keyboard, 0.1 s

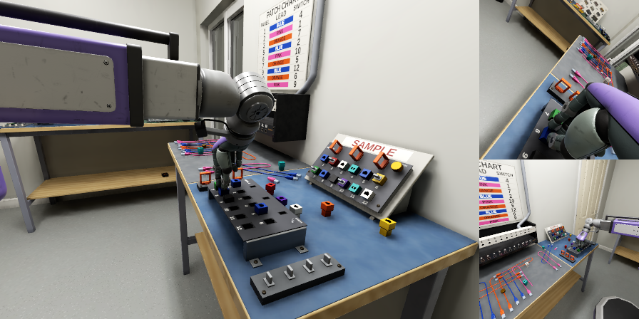R -35 212 500, 1 100 1, -38 0 93, 0, tips 15 40 123, 24 56 122, 7 51 123, -9 31 79, -18 32 70. Base. Camera 285, 0 29 96, 100 -2 0

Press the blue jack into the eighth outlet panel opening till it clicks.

> f3 index 0 -2 -1
